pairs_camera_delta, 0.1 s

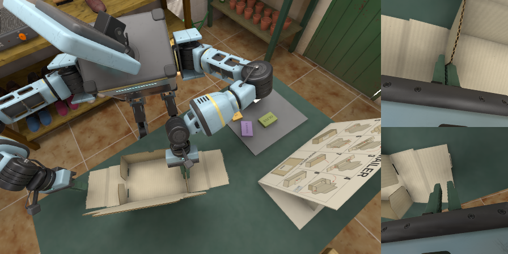R -396 219 690, 37 43 82, -91 32 24, 12. L -16 182 723, 13 82 56, -98 17 -3, 2. Base. Camera 734, -7 -49 -87

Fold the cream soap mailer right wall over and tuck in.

R: position x=+45 y=-14 z=-25 rotation rx=-3.3 ry=-4.4 rz=+3.3 grip=+11 | L: position x=+3 y=+10 z=+14 rotation rx=+0.1 ry=+0.0 rz=-0.2 grip=-2 | base forward=+0 left=+0 turn_left=+0.0
